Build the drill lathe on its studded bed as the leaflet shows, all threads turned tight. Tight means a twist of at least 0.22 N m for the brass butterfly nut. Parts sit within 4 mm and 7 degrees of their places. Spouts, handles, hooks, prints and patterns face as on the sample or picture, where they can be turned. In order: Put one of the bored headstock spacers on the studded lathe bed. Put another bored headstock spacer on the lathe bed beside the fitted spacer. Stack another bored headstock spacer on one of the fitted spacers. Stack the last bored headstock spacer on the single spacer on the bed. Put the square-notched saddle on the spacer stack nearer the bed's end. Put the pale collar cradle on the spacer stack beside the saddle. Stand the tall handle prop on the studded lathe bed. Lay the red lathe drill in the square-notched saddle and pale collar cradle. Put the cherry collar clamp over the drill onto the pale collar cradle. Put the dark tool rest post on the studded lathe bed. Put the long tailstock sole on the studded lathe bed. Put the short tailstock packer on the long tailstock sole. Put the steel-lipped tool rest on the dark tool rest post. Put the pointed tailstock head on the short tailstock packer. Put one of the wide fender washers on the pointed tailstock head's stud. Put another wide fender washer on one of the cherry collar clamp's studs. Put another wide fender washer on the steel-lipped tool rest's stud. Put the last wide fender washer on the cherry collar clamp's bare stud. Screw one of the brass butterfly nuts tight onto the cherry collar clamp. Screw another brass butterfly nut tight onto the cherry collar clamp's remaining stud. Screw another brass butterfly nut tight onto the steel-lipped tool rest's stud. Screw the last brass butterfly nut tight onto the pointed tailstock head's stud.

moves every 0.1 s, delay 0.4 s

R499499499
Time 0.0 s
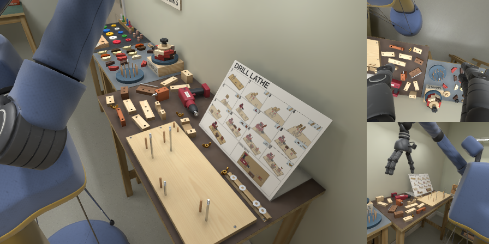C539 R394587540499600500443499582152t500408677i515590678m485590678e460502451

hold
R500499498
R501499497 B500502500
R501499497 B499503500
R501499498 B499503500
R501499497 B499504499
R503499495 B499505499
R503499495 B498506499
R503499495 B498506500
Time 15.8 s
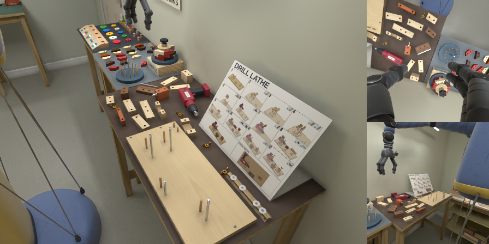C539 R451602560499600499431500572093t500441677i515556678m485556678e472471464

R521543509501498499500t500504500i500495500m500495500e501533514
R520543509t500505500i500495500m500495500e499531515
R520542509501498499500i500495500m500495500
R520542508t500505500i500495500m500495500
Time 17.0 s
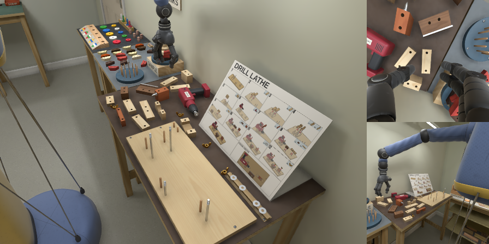C539 R479657570499600500426500567058t500459677i515540678m485540678e472512479

R498510500i500499500m500499500
R498505500
Rt500499500
hold
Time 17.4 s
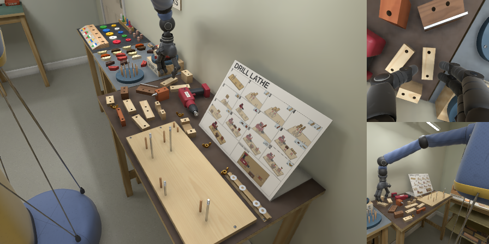C539 R480671571499600500425500566046t500466676i515534678m485534678e470523481

hold
hold
hold
R498498500
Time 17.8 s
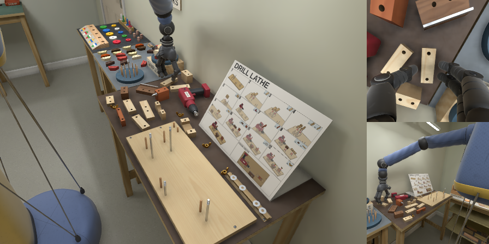C539 R480673571500600500425500566048t500464677i515534678m485534678e470524481

R497497500
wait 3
R499502500
R499506499
R498512498
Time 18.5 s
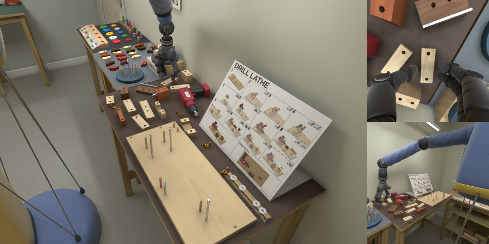C539 R480673571500600500425500566048t500464677i515534678m485534678e470524481

R499516498500500499500
R499515499
R498510500
R498504501
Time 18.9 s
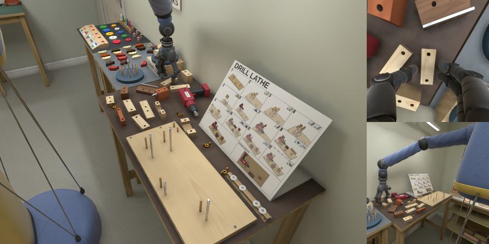C539 R480677570500600500425500566048t500464677i515534678m485534678e470526481

hold
Rt500504500i500497500m500497500
Rt500512500i500489500m500489500
Rt500512500
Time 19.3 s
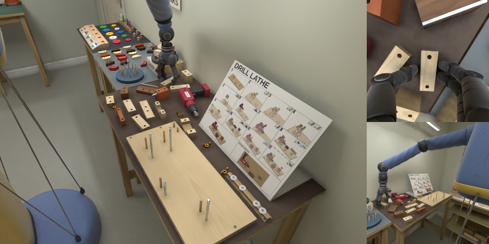C539 R480681570500600500425500566047t500464677i515534678m485534678e469530482

Rt500503499i500498500m500498500
Rt500511496i500493498m500493498
R499500500t500519492i500487495m500487495
Rt500522492i500484495m500484495
Rt500522492i500482495m500482495
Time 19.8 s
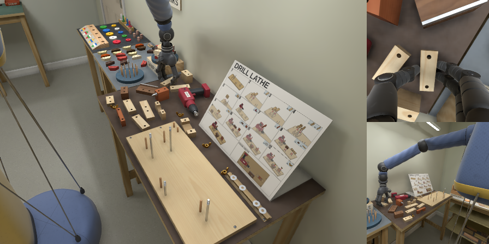C539 R480681570501600500425500566034t500471677i515528678m485528678e469530482

hold
hold
R499495500
R499488499e500494502
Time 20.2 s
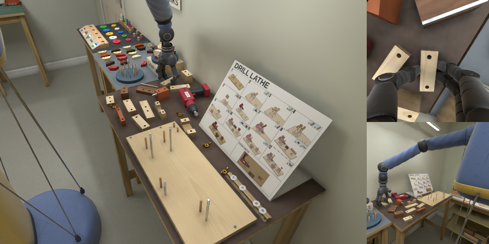C539 R480681570500600500425500566032t500473676i515527678m485527678e469530481

R498476499e502482498
R498466496
R498462485500501500500
R498461472500502500500
R499463460500503500500
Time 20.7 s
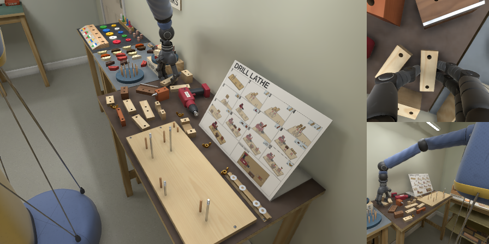C539 R480676570501600500425500566031t500473676i515527678m485527678e470526480

R499464455499503501500e519472458
R499466452499503501500e516472457
R498466452499503501500e515474454
R497467452499503501500e513477453
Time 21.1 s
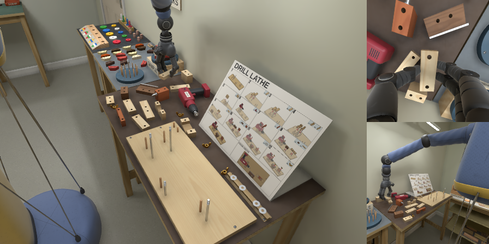C539 R480659557501600501427500569031t500473676i515527678m485527678e477514468

R498466452499504501500e511477452
R498469451499504500500e508478453
R499469450499503500500
R498473448499503501500
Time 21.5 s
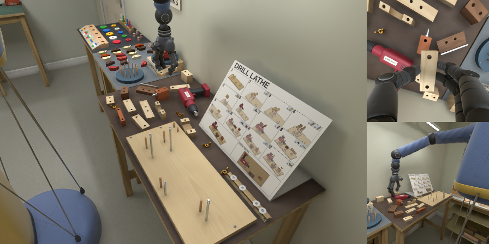C539 R479647540501600501430500571031t500473676i515527678m485527678e484501448

R498478446499504501500
R499486444499504501500e502491447
R498492443499504501500e500495447
R498496444499504500500e498497448
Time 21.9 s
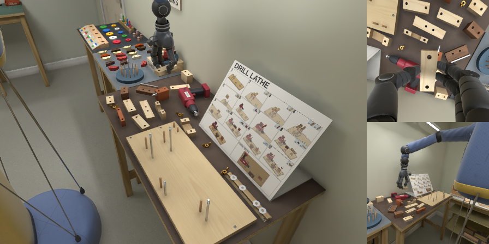C539 R479634516501600501434500575031t500473676i515527678m485527678e487492426

R497499443499504500500e496500447
R498499443499504500500
R498499443499504501500
R498499443499504501500
